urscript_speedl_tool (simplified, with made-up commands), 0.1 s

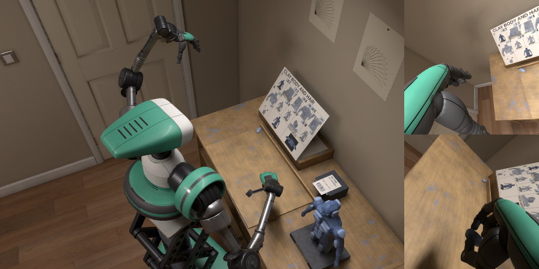R 175 1502 993, 13 98 14, -16 -12 98, 7, tips 18 31 107, 18 62 108, 7 45 64, -10 42 57, -22 42 52. L -147 1004 1391, 0 100 0, -74 0 -68, 96, tips 15 12 123, 21 -106 124, 4 -106 125, -13 -107 122, -28 -104 102. Base. Camera 1633, -6 74 67, 100 9 0

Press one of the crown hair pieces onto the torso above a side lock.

right: speedl(in_tool([-0.069, -0.159, -0.187, -0.32, 0.17, -0.10]), a=5)
right: rq_move(255)
right: set_thumb([0.000, 0.000, 0.000])
right: set_index([0.000, 0.000, 0.000])
right: set_middle([0.000, 0.000, 0.000])
right: set_ring([0.000, 0.000, 0.000])
right: set_little([0.000, 0.000, 0.000])
left: speedl(in_tool([0.000, 0.000, 0.000, 0.00, 0.00, 0.00]), a=5)
left: rq_move(0)
left: set_thumb([0.000, 0.000, 0.000])
left: set_index([0.000, 0.000, 0.000])
left: set_middle([0.000, 0.000, 0.000])
left: set_ring([0.000, 0.000, 0.000])
left: set_little([0.000, 0.000, 0.000])
set_base([0.000, 0.000, 0.00])
